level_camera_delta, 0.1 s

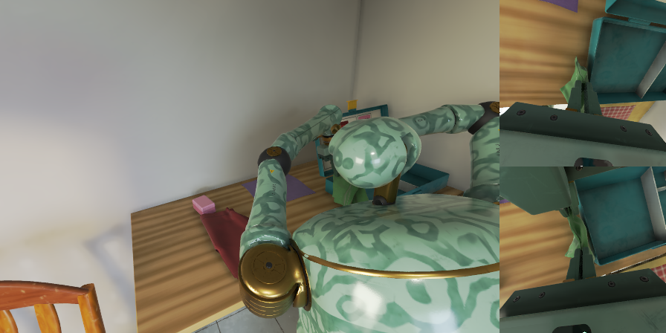R 331 398 732, 4 89 45, 91 -21 35, 3. L 296 400 809, 22 97 0, 92 -21 33, 7. Base. Camera 544, -3 40 92, 100 8 0

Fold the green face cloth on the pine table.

R500500500500500500497 L500500500500500500499 B500500500
